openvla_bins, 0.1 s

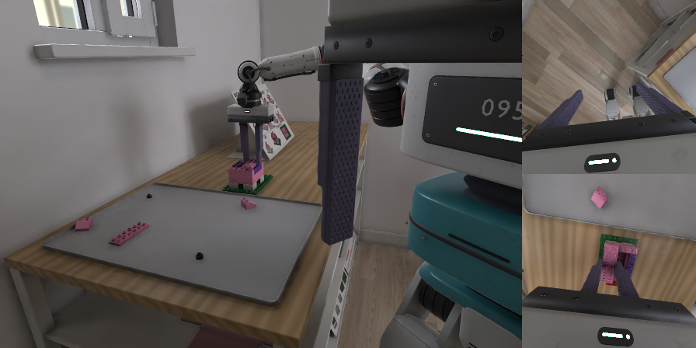R -26 -45 999, 3 94 34, -93 -9 35, 31. L 92 59 190, 3 94 34, -48 -28 83, 128. Base. Camera 386, -3 -94 -34

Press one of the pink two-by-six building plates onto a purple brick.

128 132 129 128 128 128 3 128 128 128 128 128 128 255 128 128 128
